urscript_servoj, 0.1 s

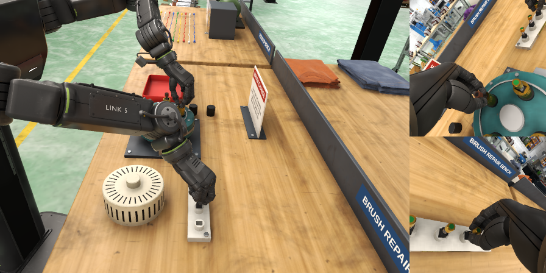R joints 102 27 -123 79 66 -53 82, 662 -171 937, 0 0 -100, 96 -27 0, 4, tips 13 31 104, 20 48 105, 5 47 105, -8 33 52, -18 33 47. L joints 106 44 -110 113 62 -61 70, 540 123 1009, 0 0 -100, -99 17 0, 4, tips 13 -31 104, 20 -47 105, 6 -47 105, -8 -34 54, -18 -33 49. Torso joints 727. Base. Camera 731 -655 1435, -12 82 -56, 98 19 7
servoj([1.7726, 0.4703, -2.1459, 1.3719, 1.1538, -0.9293, 1.4353]) # right
rq_move(244) # right
set_thumb([0.013, 0.031, 0.104]) # right
set_index([0.020, 0.048, 0.105]) # right
set_middle([0.005, 0.047, 0.105]) # right
set_ring([-0.008, 0.033, 0.052]) # right
set_little([-0.018, 0.033, 0.047]) # right
servoj([1.8548, 0.7631, -1.9168, 1.9804, 1.0792, -1.0618, 1.2263]) # left
rq_move(243) # left
set_thumb([0.013, -0.031, 0.104]) # left
set_index([0.020, -0.047, 0.105]) # left
set_middle([0.006, -0.047, 0.105]) # left
set_ring([-0.008, -0.034, 0.054]) # left
set_little([-0.018, -0.033, 0.049]) # left
set_torso([0.727])
set_base([0.000, 0.000, 0.0000])

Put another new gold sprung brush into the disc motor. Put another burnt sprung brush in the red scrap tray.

servoj([1.8073, 0.4816, -2.1289, 1.3889, 1.1831, -0.9587, 1.4079]) # right
rq_move(253) # right
set_thumb([0.013, 0.033, 0.103]) # right
set_index([0.020, 0.047, 0.104]) # right
set_middle([0.005, 0.045, 0.104]) # right
set_ring([-0.008, 0.034, 0.052]) # right
set_little([-0.018, 0.034, 0.047]) # right
servoj([1.8883, 0.7656, -1.8939, 1.9815, 1.1297, -1.0874, 1.2000]) # left
rq_move(255) # left
set_thumb([0.013, -0.034, 0.104]) # left
set_index([0.020, -0.045, 0.105]) # left
set_middle([0.006, -0.045, 0.104]) # left
set_ring([-0.008, -0.034, 0.053]) # left
set_little([-0.018, -0.033, 0.047]) # left
